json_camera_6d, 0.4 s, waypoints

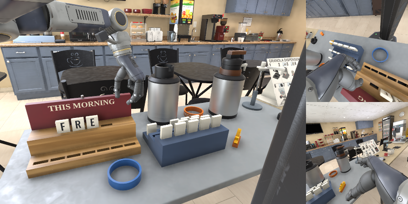R 471 -18 394, -55 29 79, 58 -54 60, 96, tips 15 -12 123, 21 106 124, 4 106 125, -13 107 122, -28 104 102. L -97 -15 593, -36 86 36, -90 -42 11, 30, tips 15 -24 124, 24 -69 125, 6 -69 126, -10 -40 65, -22 -40 58. Base. Camera 1173, 2 -92 -39
{"right": {"position": [0.471, -0.018, 0.394], "rotation": [-0.600, -0.790, -0.129, 0.585, -0.543, 0.603], "gripper": 0.096, "thumb": [0.015, -0.012, 0.123], "index": [0.021, 0.106, 0.124], "middle": [0.004, 0.106, 0.125], "ring": [-0.013, 0.107, 0.122], "little": [-0.028, 0.104, 0.102]}, "left": {"position": [-0.097, -0.015, 0.593], "rotation": [-0.243, 0.286, -0.927, -0.901, -0.420, 0.107], "gripper": 0.030, "thumb": [0.015, -0.024, 0.124], "index": [0.024, -0.069, 0.125], "middle": [0.006, -0.069, 0.126], "ring": [-0.010, -0.040, 0.065], "little": [-0.022, -0.040, 0.058]}, "base": [0.000, 0.000, 0.000]}

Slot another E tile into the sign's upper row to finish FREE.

{"right": {"position": [0.472, -0.018, 0.394], "rotation": [-0.600, -0.790, -0.129, 0.585, -0.543, 0.603], "gripper": 0.096, "thumb": [0.015, -0.012, 0.123], "index": [0.021, 0.106, 0.124], "middle": [0.004, 0.106, 0.125], "ring": [-0.013, 0.107, 0.122], "little": [-0.028, 0.104, 0.102]}, "left": {"position": [-0.040, -0.009, 0.599], "rotation": [0.245, 0.296, -0.923, -0.918, -0.235, -0.319], "gripper": 0.030, "thumb": [0.015, -0.024, 0.124], "index": [0.024, -0.069, 0.125], "middle": [0.006, -0.069, 0.126], "ring": [-0.010, -0.040, 0.066], "little": [-0.022, -0.039, 0.059]}, "base": [0.000, 0.000, 0.000]}
